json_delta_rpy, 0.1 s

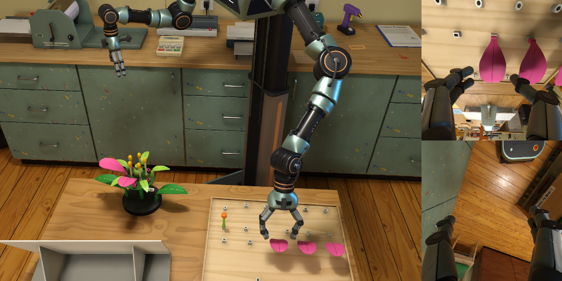R 481 -329 243, 0 0 -100, 0 100 0, 126, tips 0 -75 146, 12 74 147, -12 74 147. L 280 691 115, 19 31 -93, -86 52 0, 64, tips 0 41 146, 12 -40 147, -12 -40 146. Base. Camera 822 1311 1111, -35 -70 -62, -90 44 0

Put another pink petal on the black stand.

{"left": {"position": {"x": 0.6, "y": 1.3, "z": -5.0}}}
